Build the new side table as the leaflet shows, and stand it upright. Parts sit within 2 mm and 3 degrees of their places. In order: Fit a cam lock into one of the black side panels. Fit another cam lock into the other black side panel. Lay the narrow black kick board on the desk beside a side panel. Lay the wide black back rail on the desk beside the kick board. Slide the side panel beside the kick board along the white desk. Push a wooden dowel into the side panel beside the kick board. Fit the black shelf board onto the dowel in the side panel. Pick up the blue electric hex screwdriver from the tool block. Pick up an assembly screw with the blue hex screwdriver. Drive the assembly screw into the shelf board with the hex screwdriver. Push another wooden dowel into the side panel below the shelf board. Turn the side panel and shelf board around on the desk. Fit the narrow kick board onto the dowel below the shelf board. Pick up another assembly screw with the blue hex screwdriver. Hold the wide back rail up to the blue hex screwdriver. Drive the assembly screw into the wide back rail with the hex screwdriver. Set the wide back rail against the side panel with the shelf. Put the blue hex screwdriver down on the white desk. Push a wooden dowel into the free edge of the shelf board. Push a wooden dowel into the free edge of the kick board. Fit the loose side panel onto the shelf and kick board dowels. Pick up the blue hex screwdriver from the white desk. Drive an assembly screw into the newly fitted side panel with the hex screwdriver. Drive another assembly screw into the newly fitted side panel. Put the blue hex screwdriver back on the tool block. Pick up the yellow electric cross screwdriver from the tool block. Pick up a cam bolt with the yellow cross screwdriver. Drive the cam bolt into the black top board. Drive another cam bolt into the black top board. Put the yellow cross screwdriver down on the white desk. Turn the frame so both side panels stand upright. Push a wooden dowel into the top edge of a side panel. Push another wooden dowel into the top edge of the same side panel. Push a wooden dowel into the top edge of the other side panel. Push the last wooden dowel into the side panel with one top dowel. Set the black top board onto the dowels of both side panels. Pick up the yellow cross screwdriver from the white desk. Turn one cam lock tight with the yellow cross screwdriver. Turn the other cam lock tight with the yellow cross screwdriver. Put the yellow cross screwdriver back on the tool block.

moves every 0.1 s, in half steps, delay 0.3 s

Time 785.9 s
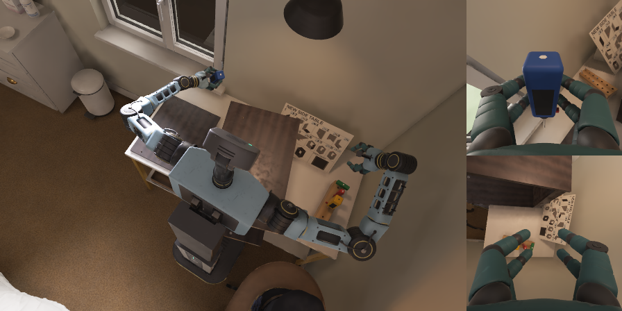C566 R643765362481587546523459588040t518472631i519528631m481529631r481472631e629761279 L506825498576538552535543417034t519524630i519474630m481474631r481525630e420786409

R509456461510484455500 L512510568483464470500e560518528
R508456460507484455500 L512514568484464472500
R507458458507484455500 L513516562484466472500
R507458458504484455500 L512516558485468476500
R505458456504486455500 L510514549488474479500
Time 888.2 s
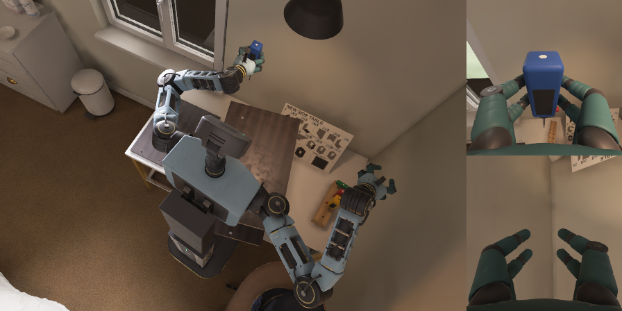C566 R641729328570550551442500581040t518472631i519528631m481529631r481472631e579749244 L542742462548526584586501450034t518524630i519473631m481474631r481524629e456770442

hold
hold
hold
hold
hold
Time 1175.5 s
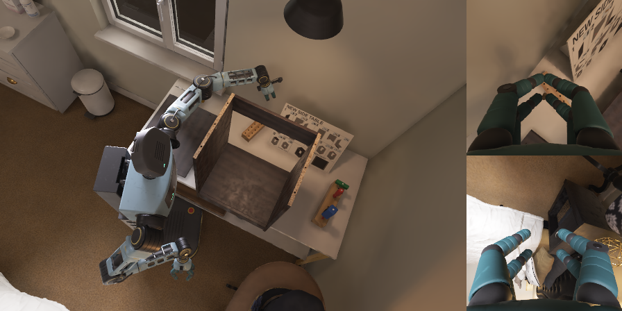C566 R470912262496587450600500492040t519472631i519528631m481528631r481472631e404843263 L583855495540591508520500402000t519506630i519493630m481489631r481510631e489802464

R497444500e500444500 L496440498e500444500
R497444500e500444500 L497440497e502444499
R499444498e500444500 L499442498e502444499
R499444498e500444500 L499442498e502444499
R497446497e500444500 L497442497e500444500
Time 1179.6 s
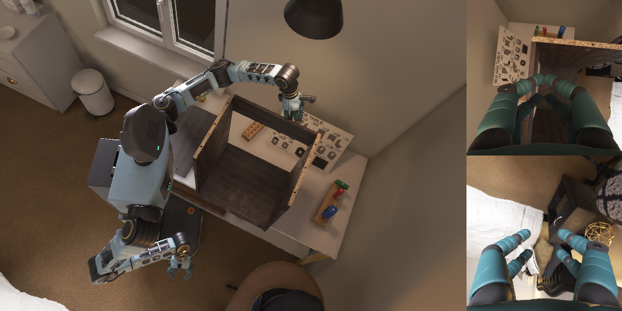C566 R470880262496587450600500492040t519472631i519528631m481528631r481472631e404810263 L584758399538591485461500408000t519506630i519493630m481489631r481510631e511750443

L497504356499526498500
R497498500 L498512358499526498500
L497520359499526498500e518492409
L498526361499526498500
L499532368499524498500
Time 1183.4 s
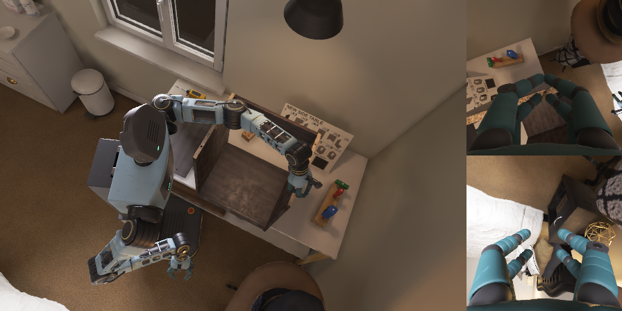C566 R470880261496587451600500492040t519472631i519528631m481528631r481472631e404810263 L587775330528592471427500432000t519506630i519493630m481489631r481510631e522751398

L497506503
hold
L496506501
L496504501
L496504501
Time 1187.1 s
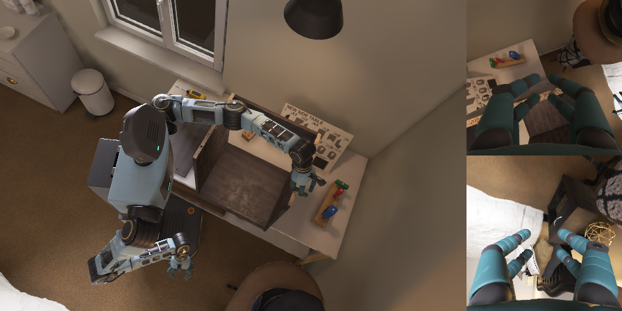C566 R470880261496587451600500492040t519472631i519528631m481528631r481472631e404810263 L590773331528591471427501432011t519514631i519486631m481486631r481514631e522750396

L498512501
L498514501
L500516503e500506506
L500518503e501502507
L501520504r500503502e502506506
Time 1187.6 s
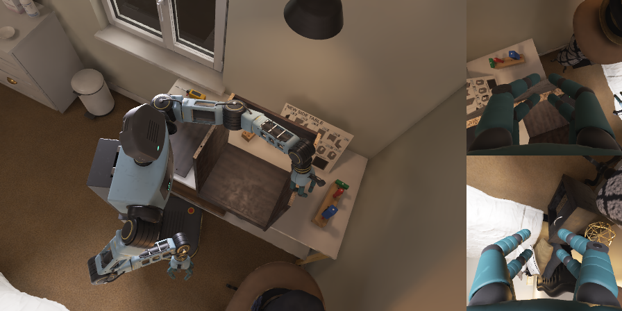C566 R470880261496587451600500492040t519472631i519528631m481528631r481472631e404810263 L590774331528591471427501432011t519514631i519486631m481486631r481513630e522750396

L501522504e501512507
L504524505r500505503e501514507
L504526505
L505528506r500507504
L505532506r500508505
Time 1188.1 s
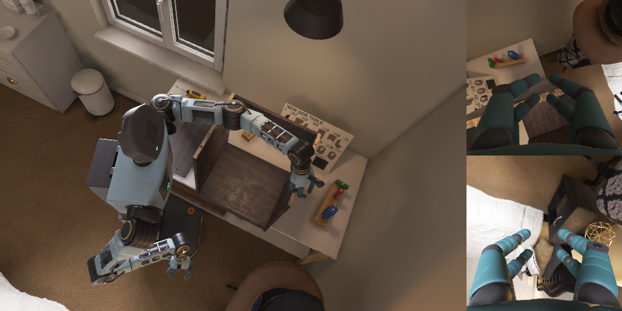C566 R470881261496587451600500492040t519472631i519528631m481528631r481472631e404810263 L590776331528591470427500432011t519514631i519486631m481486631r481511629e522751397

L506532508r500509505
L508534506r500511506
L508538506r500512506
L508540506r500514506
L509542508r500515507
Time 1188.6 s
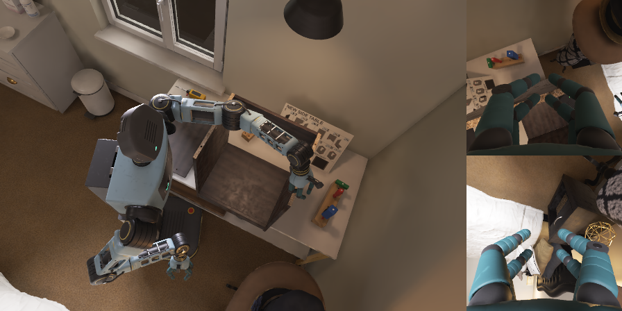C566 R470881261496587451600500492040t519472631i519528631m481528631r481472631e404809263 L589777330528591470427500432011t519514631i519486631m481486631r481509628e522752397

L509544508r500517507
Lr500519508
Lr500521508
Lr500522509
Lr500524509
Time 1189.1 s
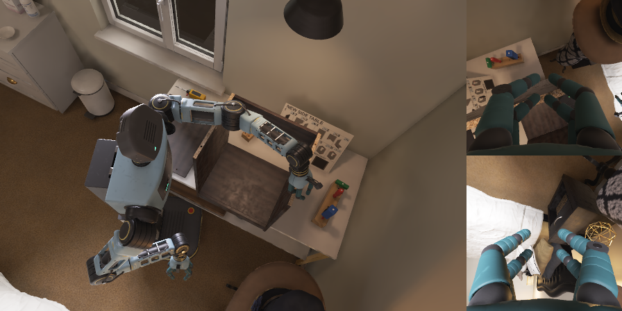C566 R469880261496587451600500492040t519472631i519528631m481528631r481472631e404809263 L589778330528591470427500432011t519514631i519486631m481486631r481507628e522752397

Lr500525509
Lr500527509
Lr500527509
L511540507r500528509
L511540507r500528508
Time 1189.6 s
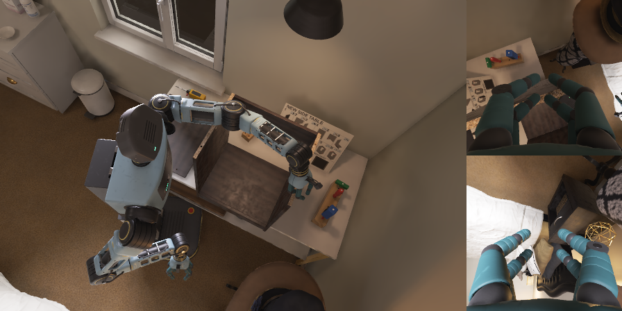C566 R469880261496587451600500492040t519472631i519528631m481528631r481472631e404810263 L589779330528591470427500432011t519514631i519486631m481486631r481508628e522753397

L511542507r500528508
L511544507r500529508
Lr500530508
hold
Lr500531507
Lr500532507
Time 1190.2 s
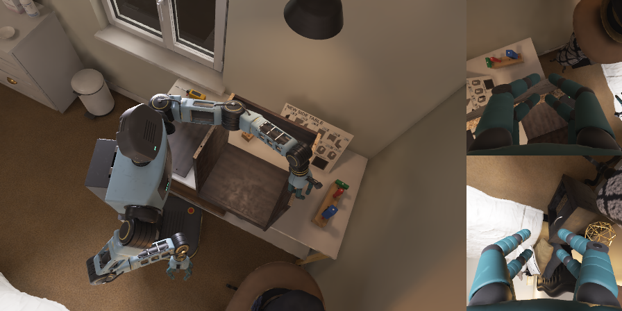C566 R469880261496587451600500492040t519472631i519528631m481528631r481472631e404809263 L589779330528591470427500432011t519514631i519486631m481486631r481509629e522753397

L509542505
Lr500532507
hold
L508534504r500532507
L508514504
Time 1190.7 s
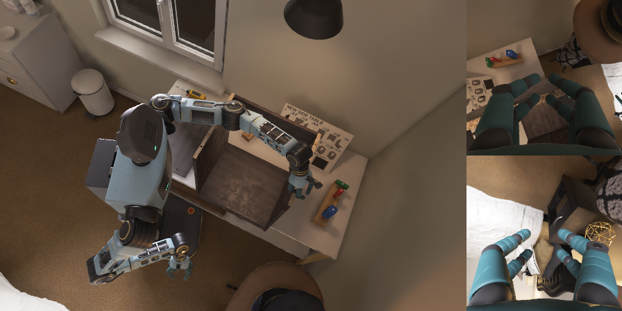C566 R469880261496587451600500492040t519472631i519528631m481528631r481472631e404809263 L589779331527591470427500432011t519514631i519486631m481486631r481510628e522753397

L508490504
L507470502r500532507
L502458499
L496460498r500494499
Lr500479496
L494490502499500498500r500477496
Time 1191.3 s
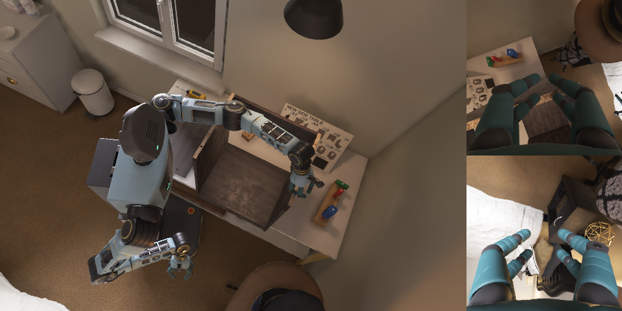C566 R470880262496587451600500492040t519472631i519528631m481528631r481472631e404810263 L591778332527592471427500432011t519514631i519486631m481486631r481530635e522752396

L498498504
Lr500493498
hold
hold
hold
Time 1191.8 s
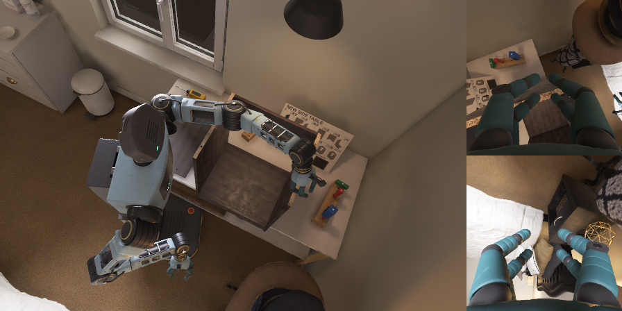C566 R470880261496587451600500492040t519472631i519528631m481528631r481472631e404809263 L590773331528591471427500432011t519514631i519486631m481486631r481517632e521749395

hold
hold
hold
hold
L498492525500496500500
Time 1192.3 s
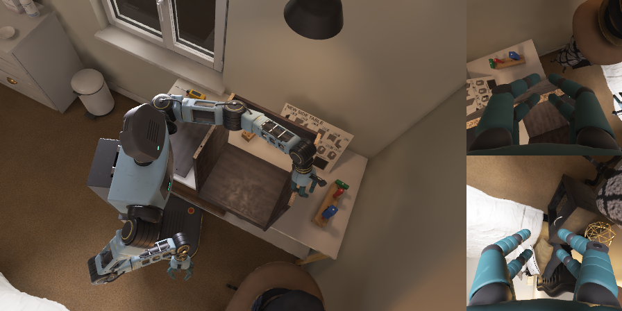C566 R470880261496587451600500492040t519472631i519528631m481528631r481472631e404809263 L591773331528591470427500432011t519514631i519486631m481486631r481514631e522749395

L497482552500490500500
L498472588500484500500
L499466613500480500500e501496588
L498466632500478500500e495494600
L498466640500476500500
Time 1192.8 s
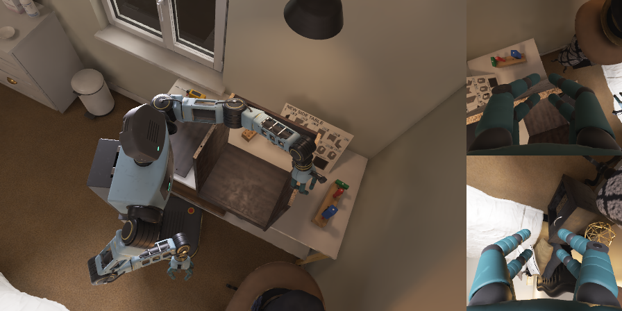C566 R470880261496587451600500492040t519472631i519528631m481528631r481472631e404809263 L591772335529591471429500430011t519514631i519486631m481486631r481514631e522749398

L497468643498476501500
L497472643500476503500
L499478645501476502500
L499482645501474502500
L498486648501474502500
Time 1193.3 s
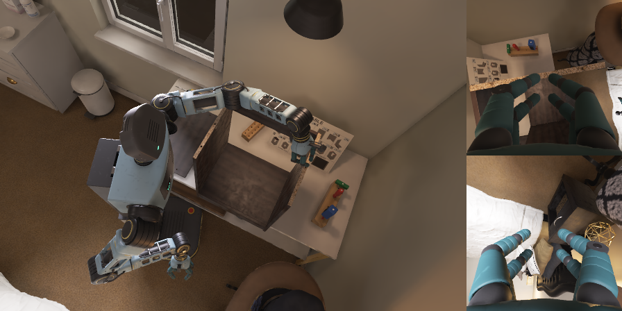C566 R470880261496587451600500492040t519472631i519528631m481528631r481472631e404810263 L591765361534591476441500419011t519514631i519486631m481486631r481514631e521749418

L498490648501474502500e466500575
L498496648501474502500
L497500646500474500500
L497506646500474500500
L497510643500474500500
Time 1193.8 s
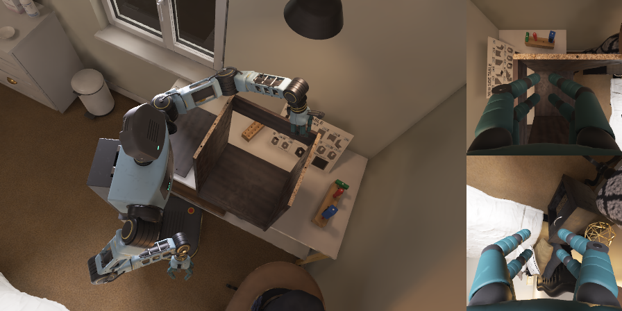C566 R470880261496587451600500492040t519472631i519528631m481528631r481472631e404809263 L591762391537591482456500410011t519514631i519486631m481486631r481514631e516750435

L497514643501474502500
L499518642501474502500
L499524642501474502500
L498528640502476499500
L498532640502476499500e469504534
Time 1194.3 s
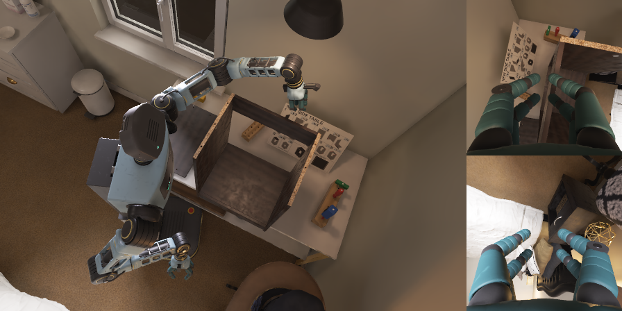C566 R470880262496587451600500492040t519472631i519528631m481528631r481472631e404809263 L591763421539591488473499404011t519514631i519486631m481486631r481514631e508752448

L497536636502476499500
L497538630503476500500
L498538619502478499500
L498534601502480499500
L497526578502484499500
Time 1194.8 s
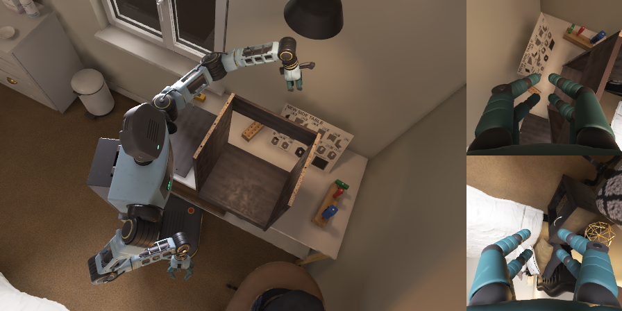C566 R470880262496587451600500492040t519472631i519528631m481528631r481472631e404810263 L591770450540591495490499401011t519514631i519486631m481486631r481514631e501754455

L497516547
hold
hold
hold
L497498497
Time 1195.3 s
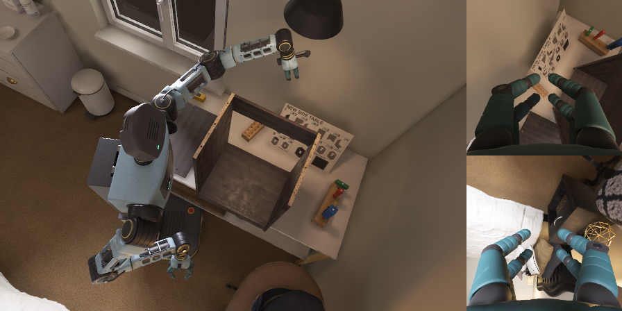C566 R470880262496587450600500492040t519472631i519528631m481528631r481472631e404810263 L591776468541591500501500400011t519514631i519486631m481486631r481514631e499755457

hold
hold
hold
L498498494
hold
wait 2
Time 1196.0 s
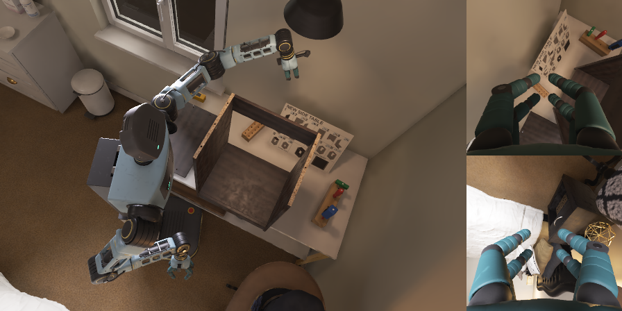C566 R470880262496587450600500492040t519472631i519528631m481528631r481472631e404810263 L592777469541591501502500400011t519514631i519486631m481486631r481514631e499756457

hold
B500501503
B500505515
B501510531
B501514540
B501512536
